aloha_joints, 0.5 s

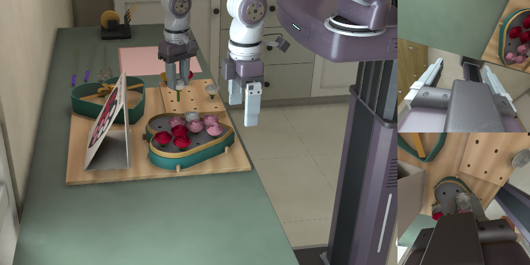R joints -13 43 29 96 -2 13 75, 412 -110 152, -1 -1 -100, -87 -50 1, 33. L joints 13 18 32 122 0 9 -7, 317 251 240, -1 0 -100, 10 -100 0, 94. Torso joints 878. Base. Camera 585 1282 769, -14 -86 -48, -99 16 1
[0.234, 0.313, 0.558, 2.130, -0.008, 0.151, -0.128, 1.00, -0.225, 0.753, 0.501, 1.676, -0.034, 0.219, 1.311, 0.35, 0.878, 0.000, 0.000, 0.000]

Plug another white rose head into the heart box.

[0.236, 0.313, 0.558, 2.130, -0.002, 0.151, -0.135, 1.00, -0.293, 0.832, 0.476, 1.582, -0.007, 0.254, 1.361, 0.32, 0.878, 0.000, 0.000, 0.000]
